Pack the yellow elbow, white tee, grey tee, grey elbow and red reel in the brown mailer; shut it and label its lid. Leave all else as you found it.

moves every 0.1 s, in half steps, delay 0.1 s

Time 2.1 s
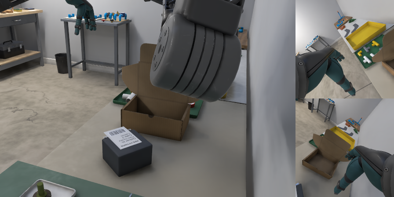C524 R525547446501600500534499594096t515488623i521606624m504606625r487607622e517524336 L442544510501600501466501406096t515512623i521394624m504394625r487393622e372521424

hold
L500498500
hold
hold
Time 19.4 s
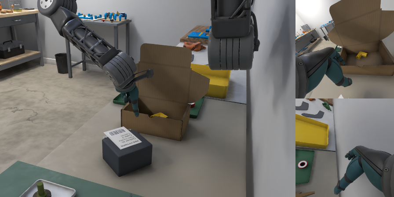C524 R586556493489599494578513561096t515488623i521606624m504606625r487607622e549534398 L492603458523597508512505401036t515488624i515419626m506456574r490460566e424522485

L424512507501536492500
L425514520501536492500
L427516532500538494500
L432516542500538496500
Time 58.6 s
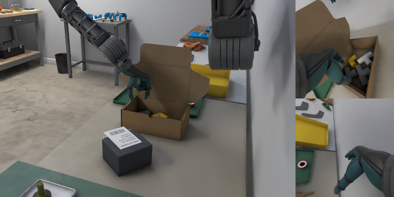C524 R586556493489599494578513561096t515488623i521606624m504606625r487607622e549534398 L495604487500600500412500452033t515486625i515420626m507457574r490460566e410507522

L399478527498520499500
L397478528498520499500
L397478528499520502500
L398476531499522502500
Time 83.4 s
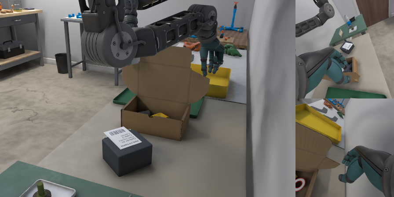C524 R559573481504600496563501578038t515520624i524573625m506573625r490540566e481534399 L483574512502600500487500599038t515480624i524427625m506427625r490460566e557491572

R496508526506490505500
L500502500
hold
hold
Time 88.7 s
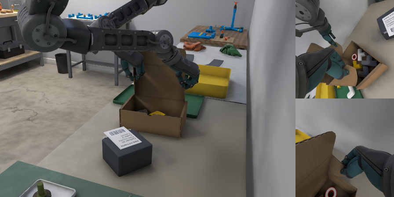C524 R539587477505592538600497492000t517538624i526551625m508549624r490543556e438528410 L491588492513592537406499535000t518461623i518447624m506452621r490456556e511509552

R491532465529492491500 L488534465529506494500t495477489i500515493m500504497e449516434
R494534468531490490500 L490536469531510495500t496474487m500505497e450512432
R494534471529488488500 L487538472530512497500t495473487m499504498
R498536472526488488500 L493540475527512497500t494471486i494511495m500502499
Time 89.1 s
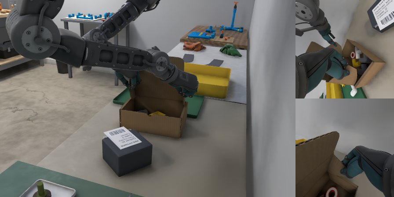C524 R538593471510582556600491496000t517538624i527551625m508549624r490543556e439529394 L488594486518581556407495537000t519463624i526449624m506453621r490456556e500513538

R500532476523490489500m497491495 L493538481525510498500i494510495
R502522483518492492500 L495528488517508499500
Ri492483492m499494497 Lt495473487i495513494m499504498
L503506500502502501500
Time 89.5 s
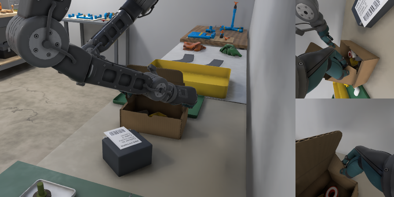C524 R538599466512571570599484500000t518537624i527551625m504546623r490543556e447529382 L486600482524570568410490541000t518462623i525449624m506451621r490456556e496516525

hold
Lt497475488i498515492m500506497
R500500500t500531485i492482491m499496497 Lt497477490m500506497
Lt499489496i502507497m500503499
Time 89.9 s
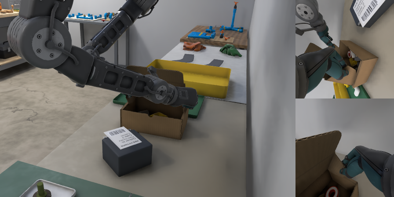C524 R538599466511570570599484500000t518537624i526551626m506546623r490543556e448529381 L486600482524569568410490542000t515461623i519448624m505450622r490456556e496516524

Lt501500500i504499501m500499500
Lt501502500i501497501m500498500
Lt500504500i500495500m500496500
Rt499530486i493481491m500497499
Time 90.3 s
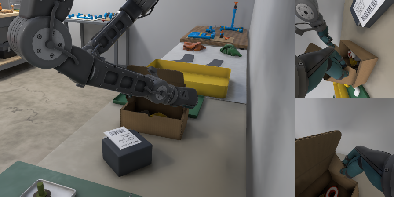C524 R538599466511570570599484500000t518537624i526552626m506547623r490543556e448529381 L486600482524569568410490542001t515463624i520446625m505449622r490456556e496516525

hold
hold
Lt501499499
hold
hold
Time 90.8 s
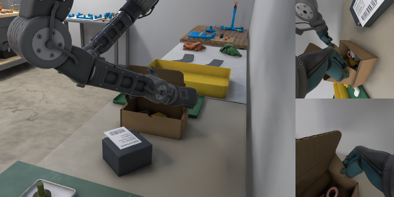C524 R538599467511570570599484500000t517537624i524552626m506547624r490543556e448529381 L486600482524569568410490542008t516467623i521442624m505446622r490456556e496516525

L496488486
Rt498530485i495480490 L491472468t500499500
L479454455494504500500e493500486
L464442453489510501500t500498500e501504490
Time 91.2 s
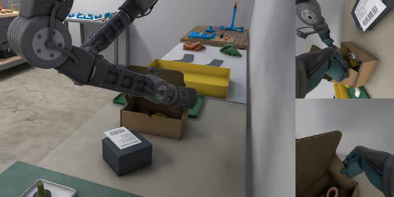C524 R538599466511570570599484500000t516537624i523552626m506547624r490543556e448529381 L484595477525570567410490543007t516466623i521442624m505446622r490456556e495516523

L450432456483516501500t499500501i501498501m500498501r500501503e493494502
L440424463478522504500t499501501i502497501m501495502r500503506e470468522
L443416489473526506500t499502501m501495502r500503507e467448556
L457410521472526505500i502498500m501496502r500502506e494454583
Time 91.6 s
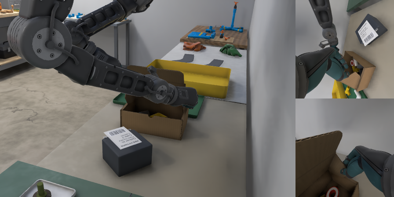C524 R538599466511570570599484501000t516537624i522552626m506548624r490543556e448529381 L474582469530579553417495555010t516466624i522440625m506442624r490459560e492513524

Rt499530485i496480490m500497499 L488422556472524505500m500497501r500500504
L519440581472522507500
L546462596475522507500t500501500
L561480597475520507500r500500501
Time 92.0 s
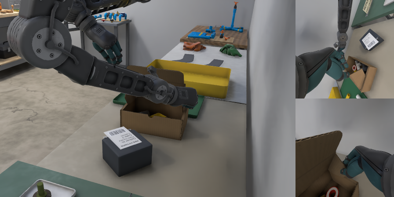C524 R538599466511570570599484500000t516537624i523552626m506548624r490543556e448529381 L473567481533589531428503569013t515467624i524439625m506439625r490459565e498506545

L570498591475518510500
Rt498530485m499498499 L576508586477518511500
L581520577479516511500
L585530570480516514500
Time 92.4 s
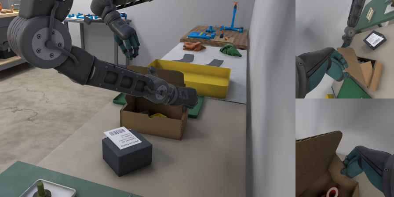C524 R538599466511570570599484500000t516537624i523552626m506548624r490543556e448529381 L488567499529595510437511577014t515468624i524439625m506439625r490459566e525500566

L587544555483516517500
L588556545484514518500
L581570529486514519500
L575582515489514522500
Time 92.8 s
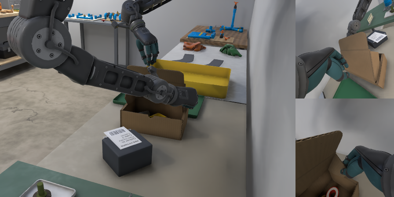C524 R538599466511570570599484500000t516537624i523552626m506548624r490543556e448529381 L506577509517598494444514582014t515468624i524439625m506439625r490459566e553491572

L564588497490514523500
Rt497530485 L551590484493514523500
L531576474497510519500
L509554471498506511500
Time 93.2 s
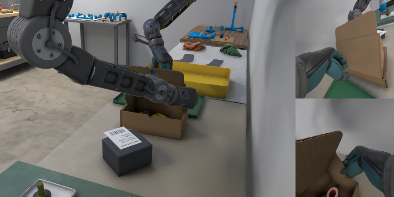C524 R538599466511570570599484500000t516537624i523552626m506548624r490543556e448529381 L519597507498599487451510587014t515468624i524439625m506439625r490459566e566491569

L495534472
L494524473
L495514485
hold
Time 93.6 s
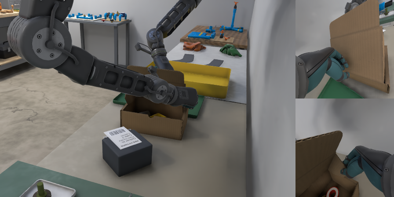C524 R538599466511570570599484500000t516537624i523552626m506548624r490543556e448529381 L518603502496599486452510587014t515468624i524439625m506439625r490459566e564495567

L500500500
Rt496530485m500499500
Rt498526488i495482491
Rt498513496i498491497 L498502496
Rt500499500i499500500m500500499 L498506493
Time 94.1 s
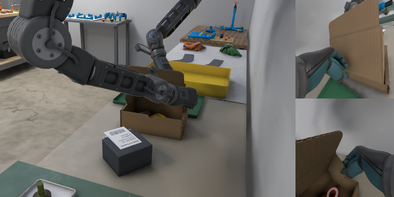C524 R538599466511570570599484500000t516537624i525552626m506548624r490543556e448529381 L518603502496599487452510587014t515468624i524439625m506439625r490459566e564496567

Rt500498500i500502500m500503500 L498506493
Rt499496500i500507501m500505500
R495488488t499488499i500514499m500516501r500499503
R492470469t499482500i500521499m500520501r500497506
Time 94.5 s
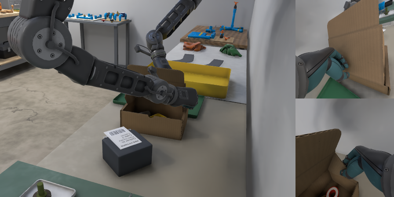C524 R538599466511570570599484501006t516533624i524557627m506552624r490543556e448529380 L517604501496599486452510587013t515468624i523441625m506439625r490459566e563497566

R492462458500502506500t499489500i499515499m500518501r500497507 Li501497501
R494464458501506517500r500499506
R498472466500510527500i500501500r500500504 Li501497501
R501482472499512534500m501501500 Li501497501
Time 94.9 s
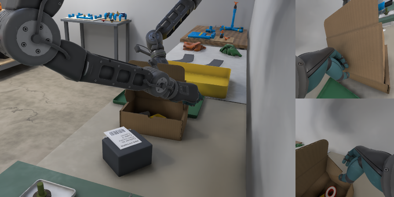C524 R536591457506571570600495497039t515520624i523574626m506573625r490540564e445525371 L517604501496599486452510587014t515468624i524440625m506439625r490459566e563497566

R501488477501512535500r500500502
R500488479502514537500 Li500497501
R497488479504516535500
R497486479502516534500e504498490 Li500497501
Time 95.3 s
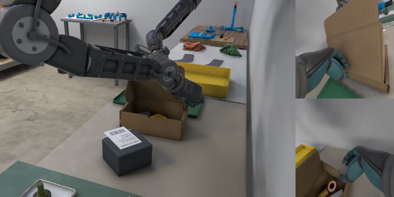C524 R536589453496570571598518488038t515520624i524574626m507573625r490540566e446524368 L517604501496599486452510587014t515468624i524439625m506439625r490459566e563497566

R494486479502516534500
R493486481503518532500
R489484482505520534500
R488482484505520534500
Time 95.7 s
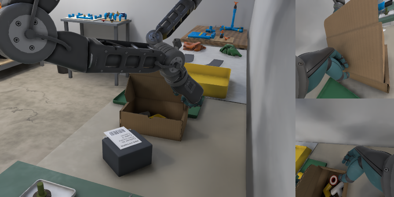C524 R534585449488565575586545475038t515520624i524574626m507573625r490540566e445524367 L517604501496599486452510587014t515468624i524438626m506439625r490459566e563497566

R486482485505520531500
R482482490505520531500
R483480493505522531500
R483480495505522531500
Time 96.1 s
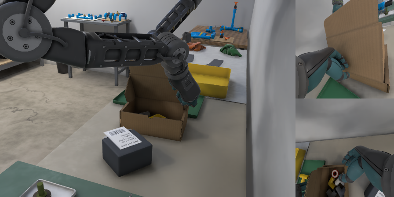C524 R531582447485560579571562466038t515520624i524574626m507573625r490540566e444524368 L517604501496599486452510587014t515468624i524439626m506439625r490459566e563497566

R479478500505522531500
R480478501505522531500
R479478506503524530500 Li501498500
R478476510503524530500e492502515
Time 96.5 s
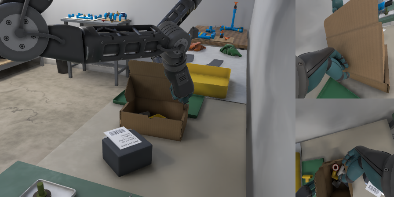C524 R526576447487553584546578458038t515520624i524574626m507573625r490540566e441524372 L517604501496599486452510587014t515468624i524439626m506439625r490459566e563497566

R475474513503522530500
R475474516502522531500
R476476521502522531500
R476474527499520531500
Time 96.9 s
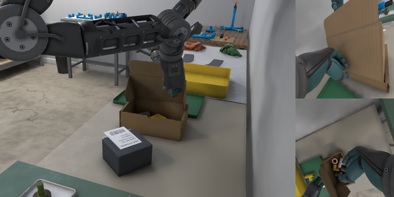C524 R521571450490549587523586454038t515520624i524574626m507573625r490540566e440525375 L517604501496599486452510587015t515468624i524438625m506439625r490459566e563497566

R472474532498516533500 Li500499500
R471474536498514536500
R472478534496510531500
R476484530497504524500
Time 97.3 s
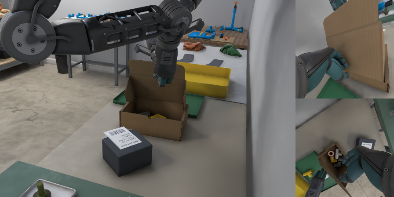C524 R516566457489547588495588452038t515520624i524574626m507573625r490540566e441528384 L517604501496599486452510587015t515468624i524438625m506439625r490459566e563497566

R484490518500500516500
R493496508499500507500
Li500500501
hold
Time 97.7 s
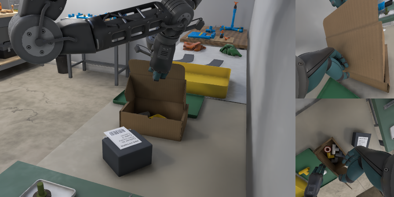C524 R513564460486547587486586451038t515520624i524574626m507573625r490540566e442529390 L517604501496599486452510587015t515468624i524438625m506439625r490459566e563497566

hold
R501492508496500502500
R501480520486500504500 Li499500500
R503474527480500504500
R502474525480500504500
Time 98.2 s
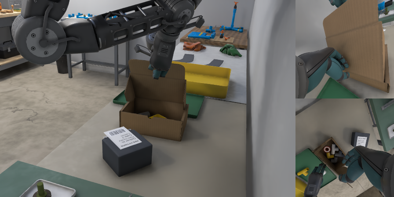C524 R513562462485551585485584447038t515520624i524574626m507573625r490540566e444530392 L517604500496599486452510587014t515468624i524439626m506439625r490459566e563497566

R501482517486500504500
hold
Li501499499
hold
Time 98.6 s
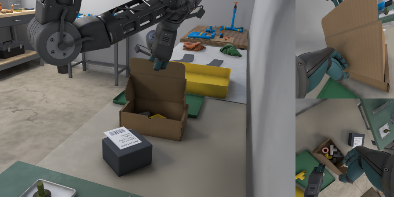C524 R513559465484559579483578439038t515520624i524574626m507573625r490540566e449532398 L517604501496599486452510587014t515468624i523439626m506439625r490459566e563497566

Rt500502500i500497500m500497500 Li501499500
R499506510499500502500t500505500i500494500m500495500
R499514523496500502500m500495500
R495522530496498502500t500504500i500494500m500495500
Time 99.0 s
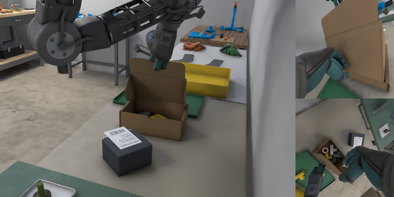C524 R513560467484559579482577439031t515523624i524570626m507569625r490540566e450532399 L517604500496599486452510587014t515468624i524439625m506439625r490459566e563497566

R493528526497498500500t500504500i500494500m500495500e506502505
R490530520t500504500i500494500m500495500
R490528518t500504500i500494500m500495500
R491518513t500504500i500494500m500495500 Li501498500
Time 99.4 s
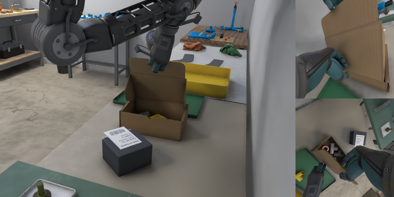C524 R512565471483561578483576437021t515527624i524563626m507564625r490540566e451532400 L517604501496599486452510587014t515468624i524439625m506439625r490459566e563497566

R498508506t500504500i500494500m500495500 Li501498500
Rt500505500i500494500m500494500 Li500498501
Rt500505500i500494500m500494500
Rt500505500i500494500m500494500
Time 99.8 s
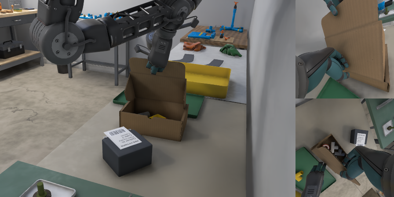C524 R511567473483560578483576437008t515533624i524555626m507556626r490540566e450532401 L517604501496599486452510587014t515468624i524439625m506439625r490459566e563497566

Rt500505500m500495500
Rt500505498i499496498m499498498
Rt501513495i497492496m499496496r500500497
Rt502520492i496488495m499493495
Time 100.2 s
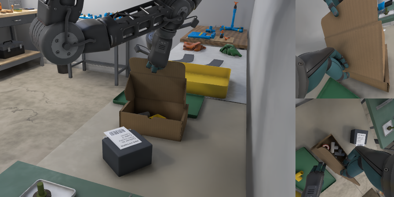C524 R511567473483560578483576437002t515535625i525553626m506552625r490540566e450532401 L517604501496599486452510587014t515468624i524439626m506439625r490459566e563497566

R500500500t502520492r500500497
R498504496507500498500i497487495m500493497r500500497
R497508492520500496500
R495512485531500492500r500500497 L500502497
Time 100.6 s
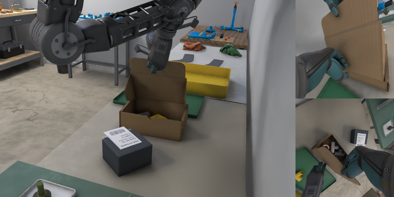C524 R511568473483559579483577438000t515537624i524552626m506551624r490540562e449532400 L517604501496599486452510587015t515468624i524438626m506439625r490459566e563497566

R496514483535500491500r500501497 L498502496
R495516482538502491500 L498502496500498500500i501499500
R496518483538502491500r500501497 L498502496i501499500
R496518483538500491500 L498502496502498501500
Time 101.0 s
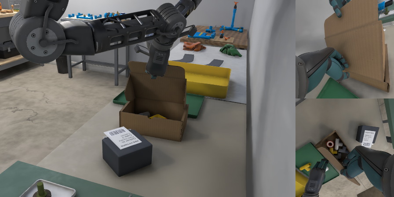C524 R510570470486541590488590458000t516537624i524552626m507551624r490541559e441529391 L517604500496599486452510587014t515468624i524439625m506439625r490459566e563497566

R496518483538500491500e476482458 L498502496
R496520483538502491500r500501499e481482462
R496522486539502489500e484486470 Li500497500e502506494
R495524488539502489500 L498502499i500497500
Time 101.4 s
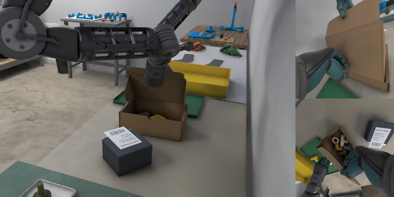C524 R509573467488517598495598482000t516536624i524552626m507551624r490542556e436525383 L517604499496599487451509587014t515468624i524440625m506439625r490459566e563498566

R496526486538502491500 L500502497i500497501
R496534486531502492500
R498546490522500493500 L500502497
R500552497514500496500 L498504496
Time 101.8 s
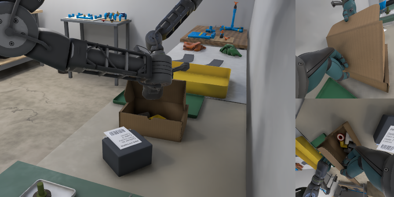C524 R508579464489491599503600509000t516536624i524551626m507550624r490543556e435524380 L517604499496599487451509587015t515468624i524438625m506439625r490459566e563498565

R502554507i497491496m499495498
R502550515500500500500 L500502497
R503544521496500502500m498493496 L500502497
R503530518 Li501497501
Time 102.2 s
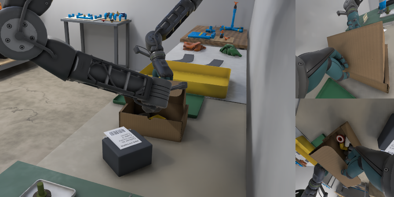C524 R509588464489487599504599514000t514537623i523549625m507551625r490543556e438526383 L517604499496599487451509587014t515468624i523440625m506439625r490459566e563499565

L498502499
R496508507t506521492i499493497m500492495
hold
Li502495501
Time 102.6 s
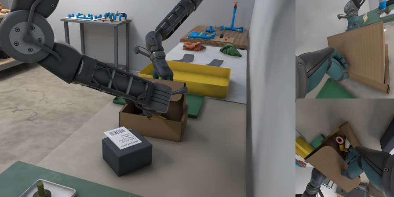C524 R509592466489487599503599514000t512535624i523550625m505551625r490543556e440528385 L517605498496599487451509587013t515468624i523440625m506439625r490459566e563499565

R498504506494498500500t506518494i498494498m500493496 Li502495501
R497512503485498502500t502508498i499497499m500497498 L497502497i502494502
R496522502473500506500t500499500i499500500m500501500 L495504496500500500500
R493524496466500508500t500499500i500502499m500503500 L495504493i501494502
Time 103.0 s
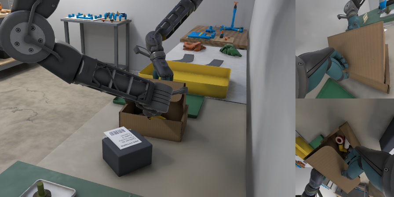C524 R509593466489490599503599511003t512533624i524551625m506551625r490543556e440528385 L517605498496599487451509587014t515468624i524440625m506439625r490459566e563499565

R490522494465498509500t501499499i500505500m500505500 L495506493i501493502
R489516491462498509500t502492499i500518500m499516500r500499504 L495506493
R489508491461500511500t504489499i500520499m499520498r500499505 L497506495i502492502
R491506492462500509500t505490499i499515499m500520498r500499505 L497506495i502491502
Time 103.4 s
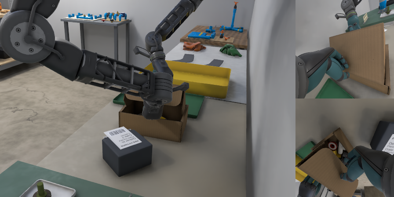C524 R508598463489515598496599484027t512521624i524564626m505563625r490542558e440527384 L517605498496599487451510586013t515468624i523441625m506439625r490459566e562499565

R494506492464500511500t504493500i500506500m501508500r500499505 L495506493
R497506495464500511500t504497500i500501501m501500501r500499505 L495506493i502490502
R497508495462500509500t505501501 L495508493i502489503
R497510495462500509500t505504500 L494508492500500500500i502488503
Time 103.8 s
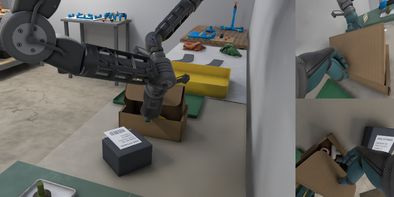C524 R507600461487535593489593464050t513510623i524574625m506576625r490541564e440528386 L517605497496599487451510586013t515468624i523442624m506439625r490459566e562500565

R498510496462500509500t505506501 L494508492i503487503
R498512496465500509500t505506501 L495508490
R500514494466500508500t505506501 L495508490i503487503
R501510496476500506500 Li503486503
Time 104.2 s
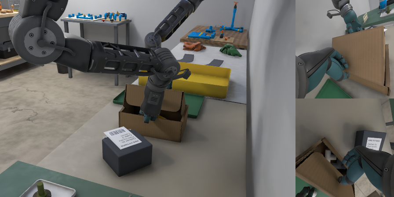C524 R507603460484555582484580442043t515515624i524573626m506574625r490540566e443530390 L516606497496599487450510586013t515468624i523441624m506439625r490459566e562500565

Rm500499500 L497506492
Li503486503
Rt502498500 Li503486503
Rt502497501 Li503486504
